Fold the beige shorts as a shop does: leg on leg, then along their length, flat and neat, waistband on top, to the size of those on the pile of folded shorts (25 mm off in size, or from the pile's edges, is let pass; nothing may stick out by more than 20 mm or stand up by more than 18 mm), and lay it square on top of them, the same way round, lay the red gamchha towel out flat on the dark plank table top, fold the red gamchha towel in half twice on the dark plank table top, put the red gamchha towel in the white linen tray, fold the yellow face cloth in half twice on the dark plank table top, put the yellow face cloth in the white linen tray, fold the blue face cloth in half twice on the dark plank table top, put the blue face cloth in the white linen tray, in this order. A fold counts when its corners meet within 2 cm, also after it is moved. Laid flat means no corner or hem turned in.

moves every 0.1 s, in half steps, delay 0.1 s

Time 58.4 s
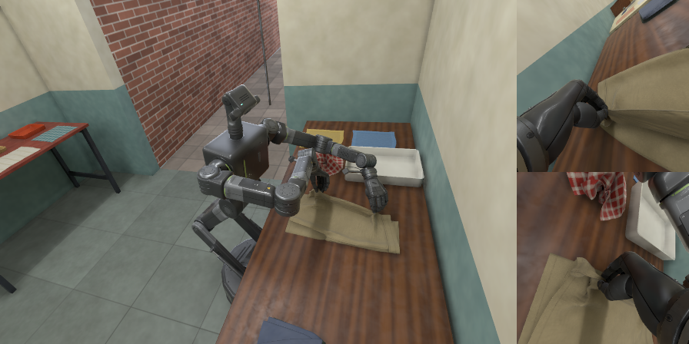C535 R542729517494594466563530571000t516547621i516559625m503554624r488551621l472553609e503672442 L598731478504595469495531595000t515453622i517443626m503447624r488451621l472449609e559702582

R498516504e499524510 L499510503
hold
hold
R497498499
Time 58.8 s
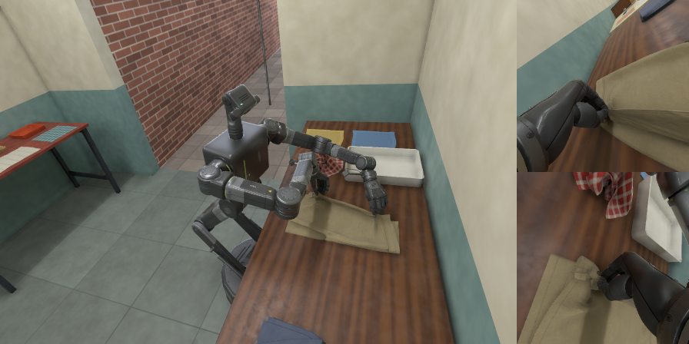C535 R543733518494593464563531571000t516547621i516559625m503554624r488551621l472553609e503677444 L599734479503595468494532595000t515453622i517443626m503447624r488451621l472449609e558703583

L497498499
R497496499 L496496498
R497486495503500501500 L497490495502500499500
R495472489504502500500 L494480490503500498500
R493456481508502497500 L492468484508500497500
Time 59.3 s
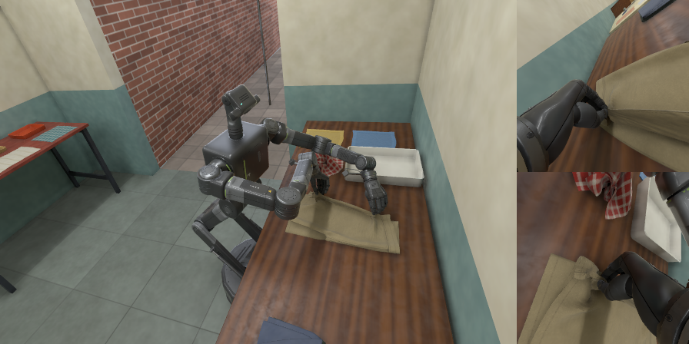C535 R543732518494594465563531572000t516547621i516559625m503554624r488551621l472553609e503677444 L599733478504595469494531595000t515453622i517443626m503447624r488451621l472449609e558703582

R491446475510502496500 L490460478510500496500
R489440471510502496500 L490456473510500496500
R490440469510504496500 L488458474510502496500
R488442467508502497500 L488460474510502496500
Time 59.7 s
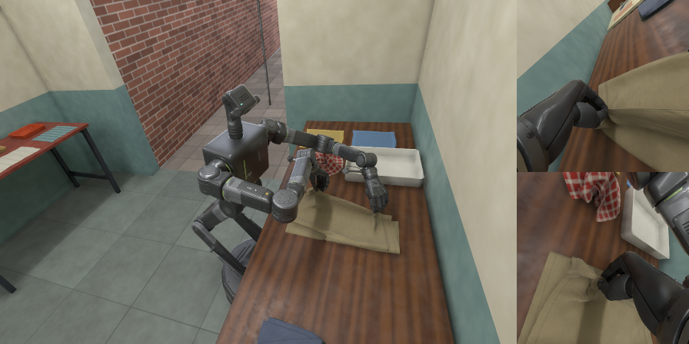C535 R541722513496596471565525572000t516547621i516559625m503554624r488551621l472553609e500674437 L597726474506597475495526597000t515453622i517443626m503447624r488451621l472449609e561699578

R488446467508502497500 L488460474508500497500
R487446465506502498500 L490462473506500498500e515474471
R487448465504502500500 L489462471504500500500
R486450464 L489466471
